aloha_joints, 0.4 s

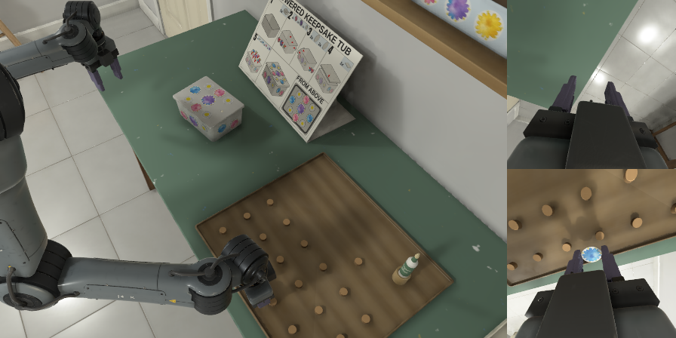R joints -15 -7 53 102 -44 -75 19, 233 -484 52, 11 -7 -99, -47 -88 1, 37. L joints 11 13 -28 95 63 -108 -128, 447 223 155, 1 0 -100, -100 4 -1, 56. Torso joints 606. Base. Camera -3 -661 923, 47 36 -81, 60 -80 -1
[0.194, 0.221, -0.481, 1.651, 1.095, -1.887, -2.231, 0.59, -0.264, -0.126, 0.921, 1.772, -0.765, -1.314, 0.338, 0.39, 0.606, 0.000, 0.000, 0.000]

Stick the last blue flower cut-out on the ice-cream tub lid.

[0.195, 0.221, -0.481, 1.650, 1.095, -1.888, -2.231, 0.59, -0.294, -0.088, 0.558, 1.837, -0.575, -1.416, 0.480, 0.36, 0.606, 0.000, 0.000, 0.000]
